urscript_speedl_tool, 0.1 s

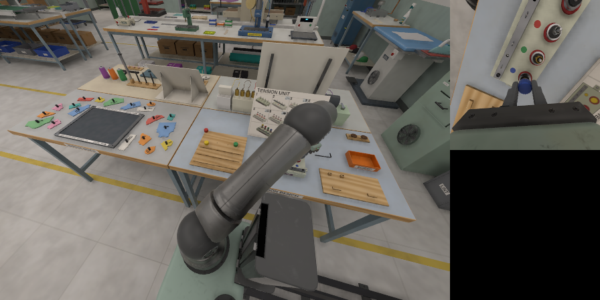R 401 641 510, 0 100 0, -35 0 94, 27. Base. Camera 735, 0 77 64, 100 0 0

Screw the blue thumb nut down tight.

speedl(in_tool([0.000, 0.000, 0.000, -0.01, 0.00, 2.11]), a=5)
rq_move(208)
set_base([0.000, 0.000, 0.00])
